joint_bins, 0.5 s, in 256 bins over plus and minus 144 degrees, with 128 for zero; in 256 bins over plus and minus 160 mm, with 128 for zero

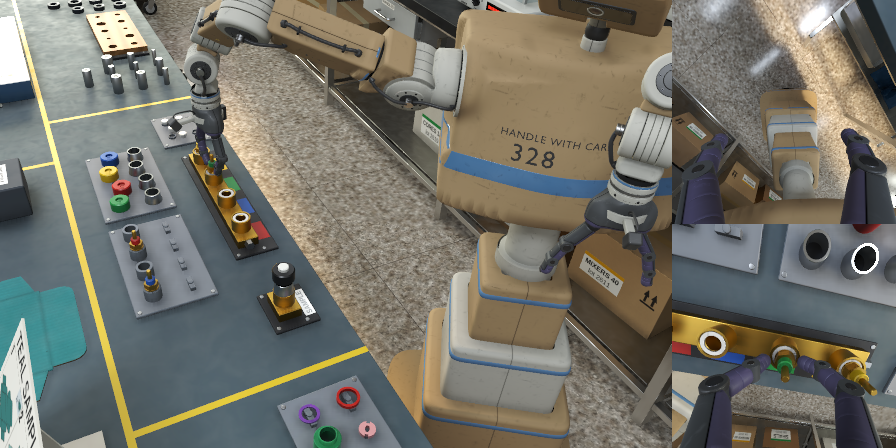R joints -26 118 -113 90 52 24 -122, -62 -693 65, 0 -1 -100, -71 -71 1, 30, tips 0 -24 146, 0 23 146. L joints 121 -2 -89 105 -81 29 -70, 282 31 193, 0 0 -100, 0 -100 0, 126, tips 0 75 146, 0 -74 147. Torso joints 502. Base. Camera 1032 -276 828, -77 -10 -63, -15 99 4

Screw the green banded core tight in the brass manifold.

128 128 128 128 128 128 128 39 128 133 128 128 124 128 128 128 128 128 128 128 128 255 128 128 128 128 128 128 128 128 128 128
